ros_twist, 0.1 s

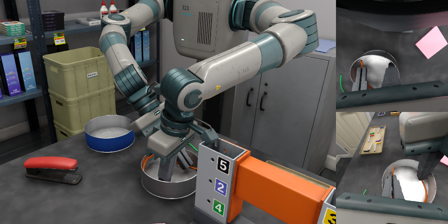R 651 337 30, -10 65 -75, 97 -12 -23, 4. L 751 344 22, 2 -17 -99, 100 10 0, 0. Camera 1197 711 493, -70 -56 -43, -63 78 1

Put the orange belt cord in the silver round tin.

right_twist: {linear: {x: -0.014, y: -0.007, z: -0.003}, angular: {x: 0.03, y: -0.05, z: 0.05}}
right_gripper: {position: 0.000}
left_twist: {linear: {x: 0.000, y: 0.000, z: 0.000}, angular: {x: 0.00, y: 0.00, z: 0.00}}
left_gripper: {position: 0.000}
